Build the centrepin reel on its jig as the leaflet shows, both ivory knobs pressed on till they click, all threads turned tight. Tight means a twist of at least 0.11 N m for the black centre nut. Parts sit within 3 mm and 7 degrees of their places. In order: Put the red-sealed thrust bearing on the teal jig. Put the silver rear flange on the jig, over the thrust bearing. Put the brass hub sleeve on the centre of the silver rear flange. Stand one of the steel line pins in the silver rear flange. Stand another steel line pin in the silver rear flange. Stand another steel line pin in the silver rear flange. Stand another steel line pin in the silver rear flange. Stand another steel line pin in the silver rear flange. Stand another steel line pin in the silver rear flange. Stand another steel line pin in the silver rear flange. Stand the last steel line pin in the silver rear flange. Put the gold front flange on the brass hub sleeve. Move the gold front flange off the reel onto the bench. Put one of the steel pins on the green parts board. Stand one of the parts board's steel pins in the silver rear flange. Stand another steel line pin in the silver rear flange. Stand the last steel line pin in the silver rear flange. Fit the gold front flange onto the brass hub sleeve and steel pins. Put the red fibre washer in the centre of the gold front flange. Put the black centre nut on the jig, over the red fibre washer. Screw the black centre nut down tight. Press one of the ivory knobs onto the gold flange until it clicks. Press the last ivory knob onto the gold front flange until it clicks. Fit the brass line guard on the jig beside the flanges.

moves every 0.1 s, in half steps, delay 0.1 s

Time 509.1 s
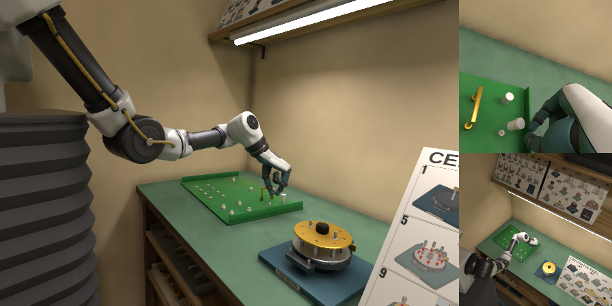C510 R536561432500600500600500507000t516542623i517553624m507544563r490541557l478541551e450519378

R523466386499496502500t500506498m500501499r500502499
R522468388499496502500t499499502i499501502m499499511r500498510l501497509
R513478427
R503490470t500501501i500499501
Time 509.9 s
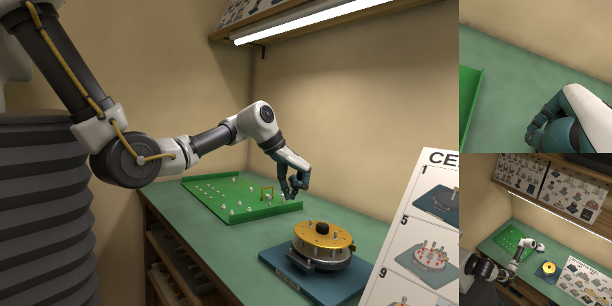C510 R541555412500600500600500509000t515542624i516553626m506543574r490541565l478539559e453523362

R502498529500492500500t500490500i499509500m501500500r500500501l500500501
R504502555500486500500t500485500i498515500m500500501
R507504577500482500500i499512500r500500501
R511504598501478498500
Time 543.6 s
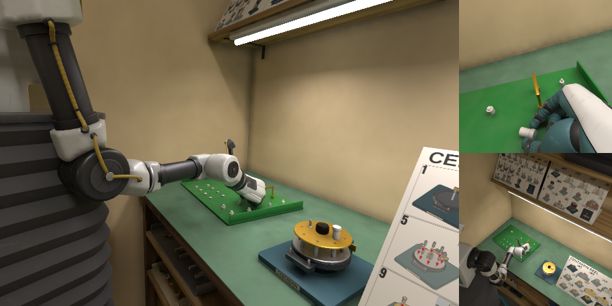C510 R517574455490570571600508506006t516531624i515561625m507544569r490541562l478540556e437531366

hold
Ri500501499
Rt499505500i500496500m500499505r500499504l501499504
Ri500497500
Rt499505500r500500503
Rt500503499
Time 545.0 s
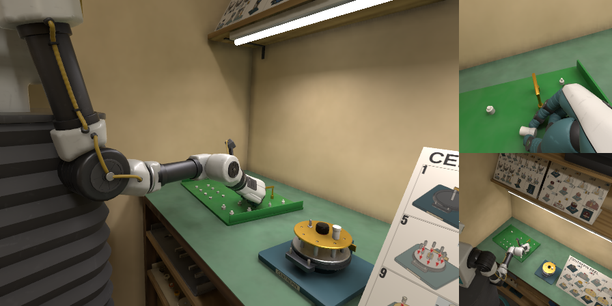C510 R517574455490570570599508506001t516536624i516559625m507543568r490540560l479540554e437531367

Rt501508498i501491498m500500497r500501497l500501498
Rt501507498i501492498m500500497l500501498
R497498501i501493498m500501498
R499494502t501507498r500502499l500501499
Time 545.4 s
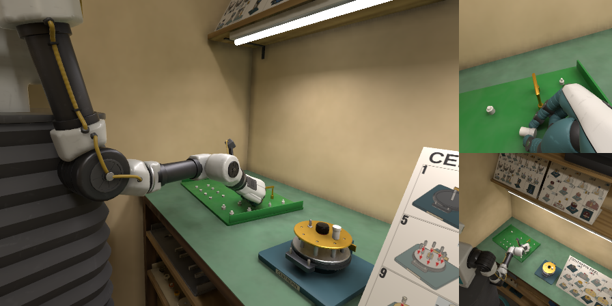C510 R517574455490570570599508506001t516535624i516559626m507544564r490541557l478541552e437531367

R499490502i501494498l500501500
R499486502t500505499i500495498m500500501r500501501
R499484502t500504499i500496499m500500502l501499502
R498486499m500500503r500499502
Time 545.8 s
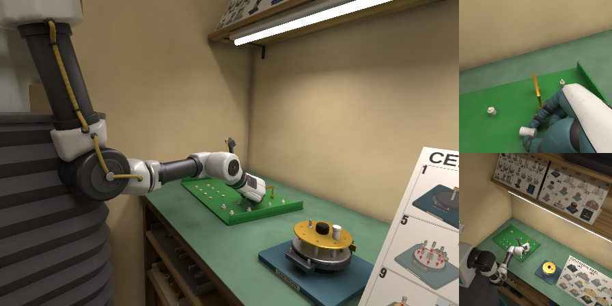C510 R517572455490570570599508506002t515535624i516559625m507544565r490542558l478541552e437531366

R498488499r500499502l501499502
hold
R499496502
hold
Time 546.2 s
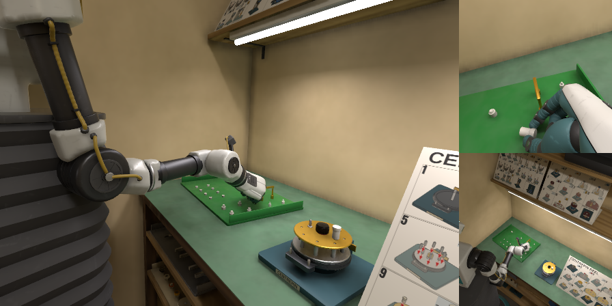C510 R517571455490570570599508506002t515535624i516560626m507544567r490541560l479540554e437531366

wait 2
R498490499496500499500
R499484497491498496500
R501480496481498492500
R499484494473496490500
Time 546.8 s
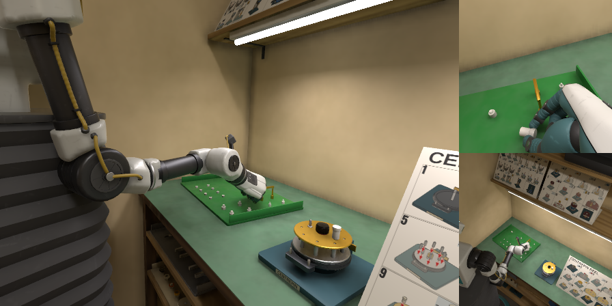C510 R517570455490573567600507507002t515535624i516560626m507544567r490541560l479540554e437531367

R500484493466496490500
R501486491462496489500
R503486492460496488500
R503488492460494488500
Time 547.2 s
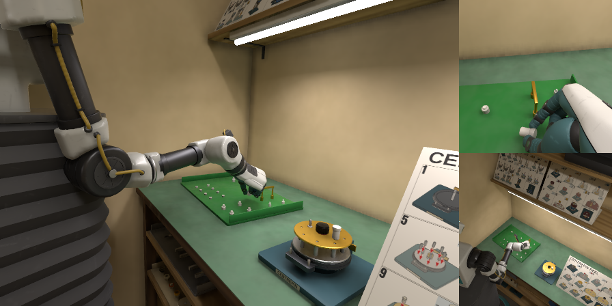C510 R518568452495587549600501508002t515535624i516560626m507544567r490541560l479540554e436530373

R503488492460494488500
R501488491460494488500
R501490491460494488500
R500492493459494490500
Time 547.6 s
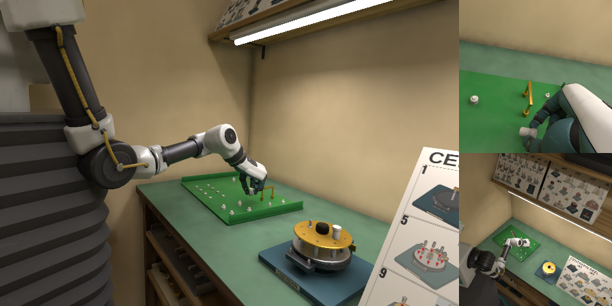C510 R519567450501597524599496513002t515535624i516560626m507544567r490541560l479540554e436528380

R502492494459494490500
R500494493459496490500
R501496491459494490500
R501496491459494490500
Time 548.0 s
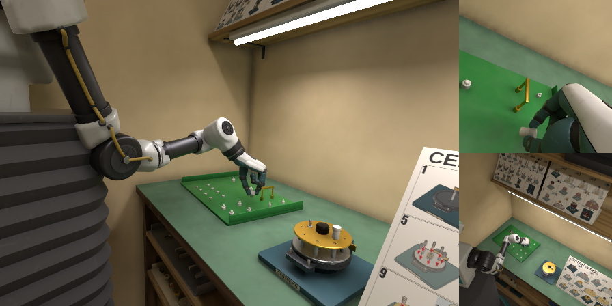C510 R520566447507600497598494517002t515535624i516560626m507544567r490541560l479540554e437525387

R501498491459494493500
R501500491459496493500
R501504491459494493500
R501506491459494493500
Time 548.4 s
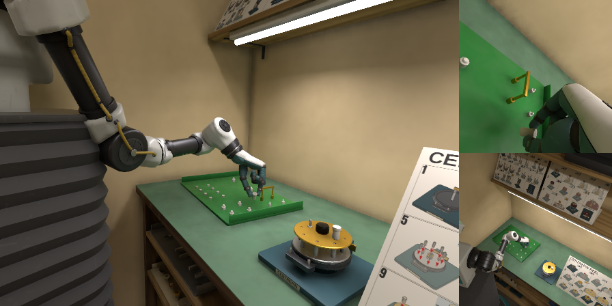C510 R521566444513595470597494523002t515535624i516560626m507544567r490541560l479540554e439522393

R501506491459494493500
R501504491459496493500
R501506491461496494500
R501504491467496495500
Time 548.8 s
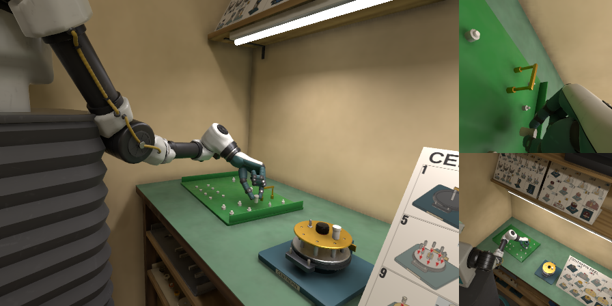C510 R522567442518582446596497528002t515535624i516560626m507544567r490541560l479540554e442518398

R500506493475498498500
R499506494484498499500
hold
hold
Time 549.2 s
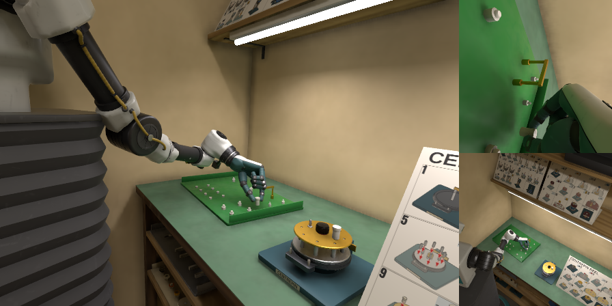C510 R522569440521572434595500530002t515535624i516560626m507544567r490541560l479540554e444516401

hold
hold
R498500499
R498504499
R497506501
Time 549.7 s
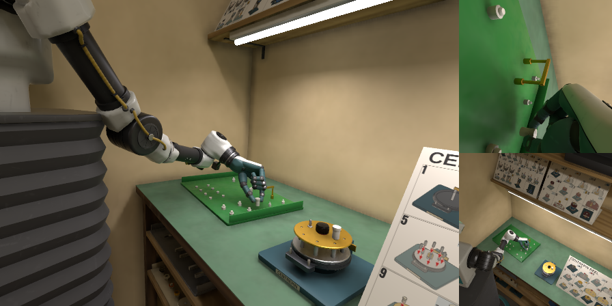C510 R522569440521572434595500530002t515535624i516560626m507544567r490541560l479540554e444516401

R497506501
R497506501
R498504499
R497502501
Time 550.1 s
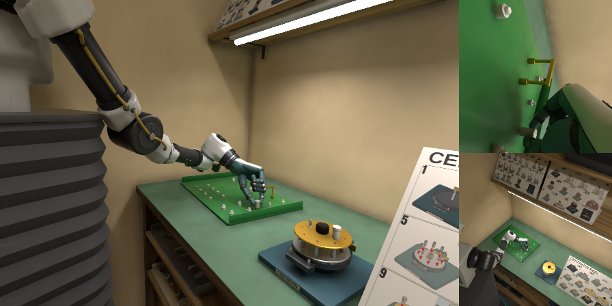C510 R522571440521572434595500530002t515535624i516560626m507544567r490541560l479540554e444515401

R497502501
hold
R497500501
R498500499i501495498m499499501r499500501l500500501
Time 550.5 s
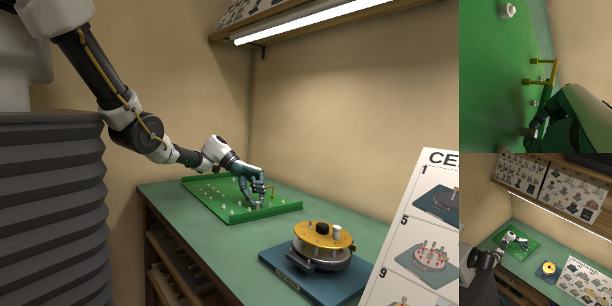C510 R522572440521572434595500530002t515535624i516559626m507544567r490541560l479540554e444515401

hold
R497496501
R497496501
hold
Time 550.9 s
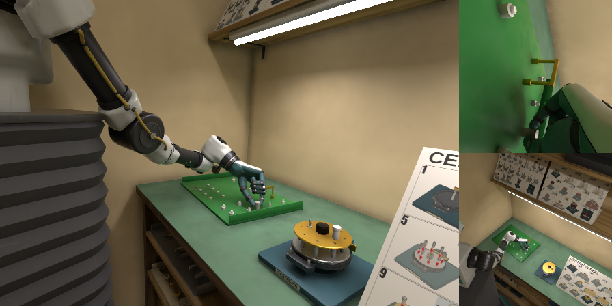C510 R522572440521572434595500530001t515535624i516559625m506543568r490541561l479540555e445515401

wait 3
Rt501504499i500496499
R498496499t501502500i500498500
Rt500499500i500501500
Rt500497500i500502500
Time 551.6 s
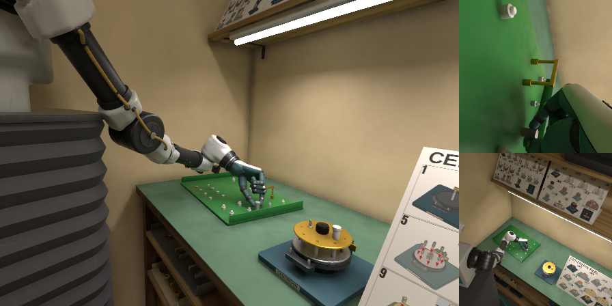C510 R522572440521572434595500530002t515534625i516559625m506543568r490541561l478540555e445515401

Rt500495500i500504500
Rt500493500i499507500m500500502r500500502l500500501
Rr500499503l500499502
Rm500500502r500499503l501499503
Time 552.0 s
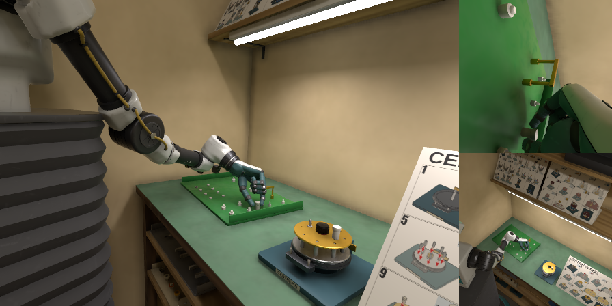C510 R522572440521572434595500530011t515528624i516564625m506543569r490541562l478540556e445515401

Rm500500502r500499503
Ri500501500m500500502r500500502l500500502
Rm500500502r500500502
Rm500500502l500500501
Rm500500502
Rm500500502
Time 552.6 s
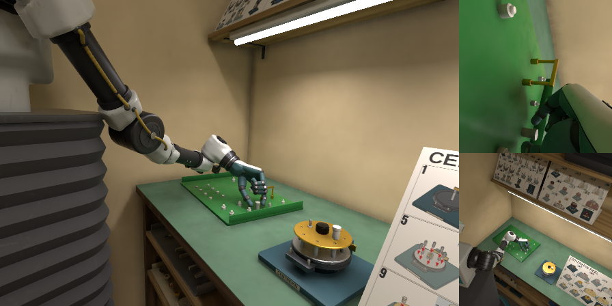C510 R522572440521572434595500530014t515526624i515568625m506543574r490540566l478539559e445515401

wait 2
R498494499503500499500
R498492496509500501500
R499488494516500505500
R499486494522500507500
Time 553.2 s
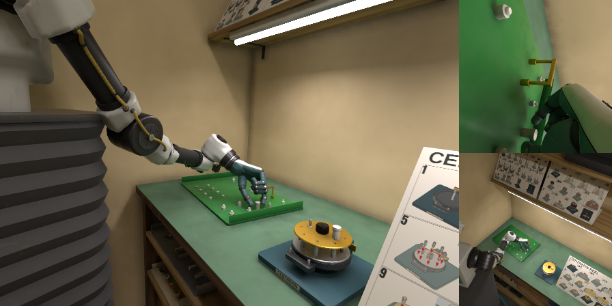C510 R522572440520576438595500530014t515526624i515568625m506543574r490540566l478539559e443517399

R502482494528500509500
R500482493534500510500
R501480491536500511500
R501482491536500511500
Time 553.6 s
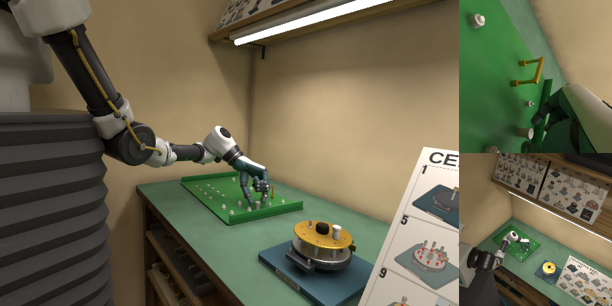C510 R523569439514588456595500530014t515526624i515568625m506543574r490540566l478539559e441522392

R501482491536500511500
R501484491536502511500
R501486491536500511500
R503488492536500511500
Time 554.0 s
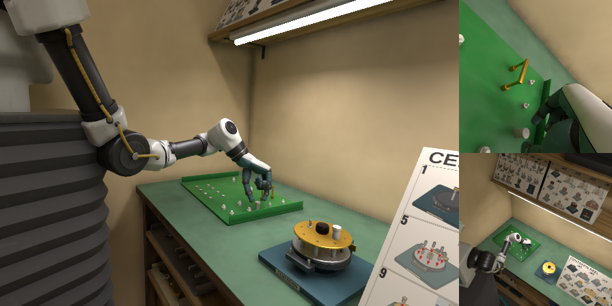C510 R523567438507597478596500530014t515526624i515568625m506543574r490540566l478539559e441525385

R503488492532500509500
R500490493528500509500
R498492496520500506500
R499494497514500504500
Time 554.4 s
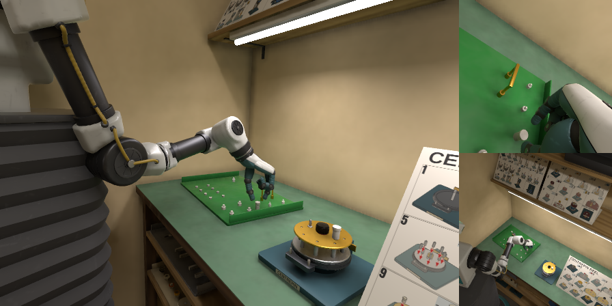C510 R523566438501600497595500530014t515526624i515568625m506543574r490540566l478539559e442528377

hold
hold
hold
R496504502
R494512501
